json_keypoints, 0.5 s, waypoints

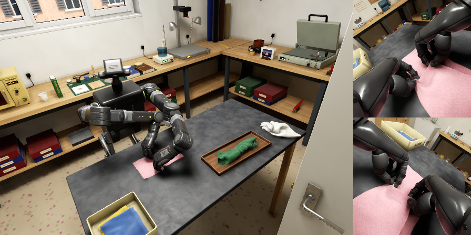R 483 -26 17, 25 2 -97, 29 -96 6, 0, tips 15 43 122, 19 57 125, 4 57 125, -12 59 121, -27 53 109. L 559 -29 17, -24 5 -97, 40 91 -6, 0, tips 16 -46 121, 28 -53 125, 4 -56 124, -12 -59 121, -27 -53 110. Base. Camera 1288 -392 823, -70 47 -54, 59 80 -8
{"right": {"points": [453.2, -27.7, 133.3, 480.5, -16.1, 16.6, 486.3, -35.2, 17.8], "thumb": [15.3, 42.8, 121.8], "index": [19.3, 56.5, 125.0], "middle": [4.5, 56.7, 124.8], "ring": [-12.0, 59.4, 120.8], "little": [-27.0, 52.9, 109.5]}, "left": {"points": [588.3, -34.7, 132.9, 563.2, -20.0, 16.0, 555.2, -38.3, 17.1], "thumb": [15.6, -46.1, 120.6], "index": [28.4, -53.3, 124.8], "middle": [3.5, -56.2, 124.3], "ring": [-11.9, -59.4, 120.5], "little": [-27.2, -53.1, 109.6]}, "base": [0.0, 0.0, 0.000]}

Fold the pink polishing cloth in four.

{"right": {"points": [453.1, -27.0, 138.5, 479.7, -14.9, 21.6, 485.4, -34.0, 22.7], "thumb": [19.4, 68.3, 108.4], "index": [19.3, 37.5, 117.0], "middle": [4.9, 47.6, 120.4], "ring": [-12.0, 56.4, 119.8], "little": [-27.1, 52.8, 109.5]}, "left": {"points": [591.3, -34.3, 138.7, 566.1, -18.8, 21.9, 558.2, -37.1, 22.9], "thumb": [19.6, -69.1, 108.6], "index": [19.1, -36.3, 116.8], "middle": [4.5, -46.2, 120.3], "ring": [-11.9, -56.4, 119.6], "little": [-27.2, -52.1, 109.6]}, "base": [0.1, 0.0, 0.000]}
